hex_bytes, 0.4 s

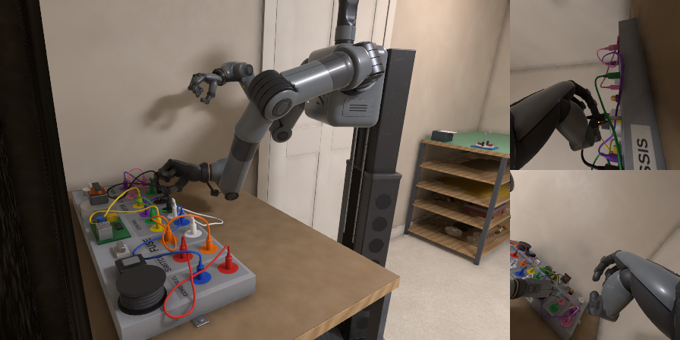R -199 74 1124, -32 83 -45, -52 -55 -65, 9, tips 17 29 108, 26 64 109, 6 44 75, -13 40 67. L -284 318 871, -64 36 -67, 75 47 -46, 0, tips 15 -34 108, 25 -56 109, 6 -45 63, -14 -43 56. Base. Camera 408, 1 28 96, 100 -4 0

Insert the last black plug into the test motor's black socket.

800800800800800800E7A80080080080080080080080080080080080083B81A814800800800FFF800800800800800800800800800800800800800800800
